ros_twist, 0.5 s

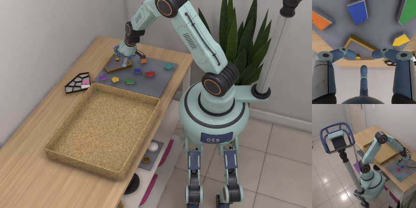R -392 -443 74, -25 -33 -91, 52 -84 16, 41, tips 0 -28 132, 25 14 133, -25 14 133. Base. Camera 1107 -228 1241, -71 -3 -71, 0 100 -4

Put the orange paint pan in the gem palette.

twist: {linear: {x: -0.092, y: 0.170, z: -0.014}, angular: {x: 0.40, y: -0.07, z: 0.33}}
gripper: {position: 0.040}
thumb: {thumb_x: 0.000, thumb_y: 0.000, thumb_z: 0.000}
index: {index_x: 0.000, index_y: 0.000, index_z: 0.000}
middle: {middle_x: 0.000, middle_y: 0.000, middle_z: 0.000}
cmd_vel: {linear: {x: 0.000, y: 0.000}, angular: {z: 0.000}}
